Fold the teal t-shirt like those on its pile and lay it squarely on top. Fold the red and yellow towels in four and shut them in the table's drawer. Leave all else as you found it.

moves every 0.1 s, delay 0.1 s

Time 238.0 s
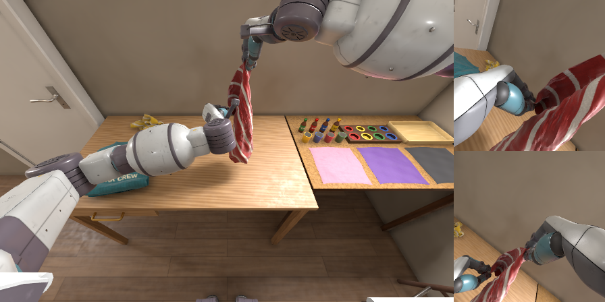C548 R520550394492593537480462591000t522553654i532566656m506560654e638529314 L500601398549547573583500444000t520449653i531436655m506437654e390596314 E500549

hold
hold
hold
hold
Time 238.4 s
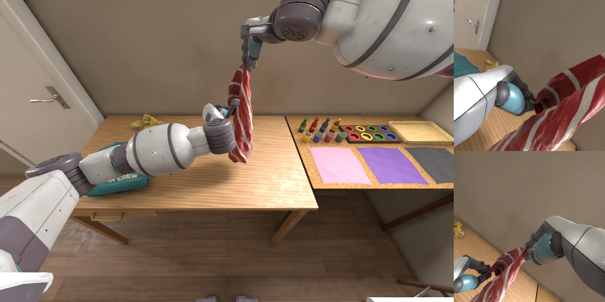C548 R520550394492593537480462591000t522553654i532566656m506560654e638529314 L500601398549547573583500444000t520449653i531436655m506437654e390596314 E500549

hold
R503500502 L497497501499502501500
R505500503 L494494502499504503500
R507500505 L492491504499505505500
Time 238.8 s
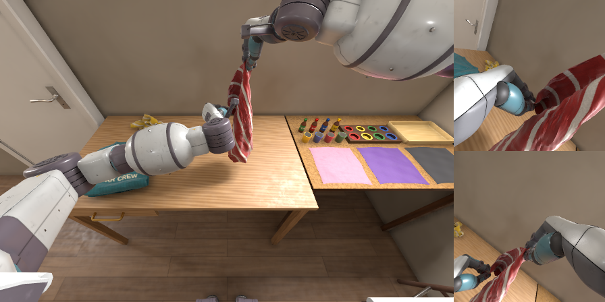C548 R521550394492593537480462591000t522553654i532566656m506560654e638530313 L500600399550548572582501443000t520449653i531436655m506437654e389596314 E500549

R507500505 L493491504498506505500
R509500506 L492490505497507505500e485480500
R510500507 L491488506497507506500
R510500508499500499500 L491487506498508507500
